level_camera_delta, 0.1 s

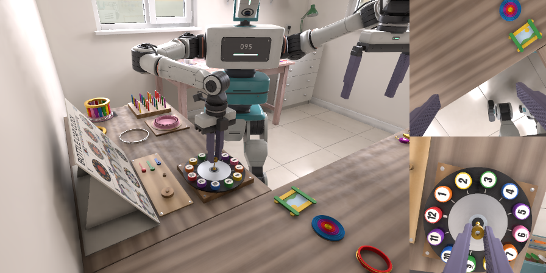R 37 456 668, 0 100 0, 82 0 57, 20. L 476 221 655, 0 100 0, -100 0 -10, 128. Base. Camera 537, 0 49 87, 100 -1 0

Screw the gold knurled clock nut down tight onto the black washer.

R500503501500500501491 B500500500
